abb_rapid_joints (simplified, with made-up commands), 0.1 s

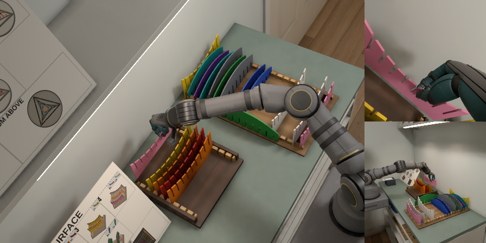R joints 31 70 70 71 -93 46 50, 680 62 132, 6 3 -100, 100 -2 6, 0, tips 12 34 104, 18 45 106, 3 47 105. Torso joints 580. Base. Camera 10 623 1453, 40 -40 -83, -83 -55 -14
MoveAbsJ [31.1,69.9,69.6,71.2,-92.8,46.3,49.6], v10, fine, tool0;
g_MoveTo 0.0;
Set_thumb [11.8,34.1,104.2];
Set_index [17.5,45.4,105.6];
Set_middle [3.4,46.5,105.0];
Set_torso [579.6];
Set_base [0.0,0.0,0.0];

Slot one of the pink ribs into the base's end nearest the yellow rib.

MoveAbsJ [30.6,72.0,66.7,71.9,-95.9,43.3,52.7], v200, fine, tool0;
Set_thumb [13.2,47.3,98.9];
Set_index [17.0,37.2,102.0];
Set_middle [3.6,42.8,103.4];
